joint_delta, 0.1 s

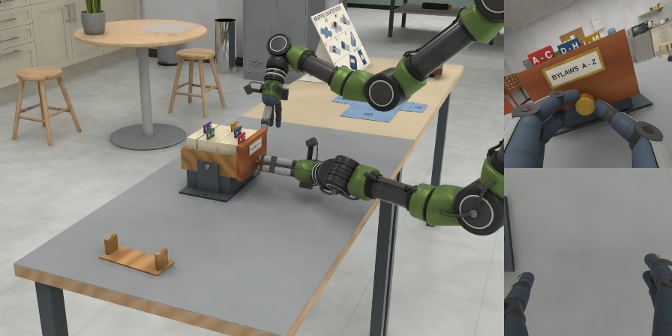R joints 31 39 68 42 -112 82, 632 -465 72, 8 -2 -100, -18 -98 0, 126, tips 0 -79 143, 12 78 145, -12 77 145. L joints -39 12 79 46 -24 20, 627 -201 72, 94 -34 0, -31 -84 -45, 15, tips 0 15 144, 12 -18 146, -12 -16 146. Torso joints 558. Base. Camera 538 1353 691, 7 -92 -37, -100 -8 0

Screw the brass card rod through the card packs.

R500500501500500500500t500499500i500501500m500500500 L477508529137401646485t500493497i500508498m500507498 B500500500
